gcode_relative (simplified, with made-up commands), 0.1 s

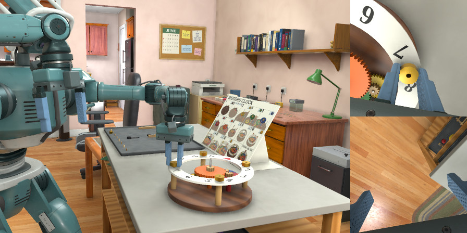R 363 -199 283, 12 0 -99, 0 100 0, 110. L 511 123 110, 0 1 -100, -100 -4 0, 25. Base. Camera 845 -752 424, -35 92 -17, 93 36 3

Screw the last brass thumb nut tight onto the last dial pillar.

T2 G91 G1 X0.0 Y0.0 Z0.0 A0.1 B0.0 C-12.1 S0.0
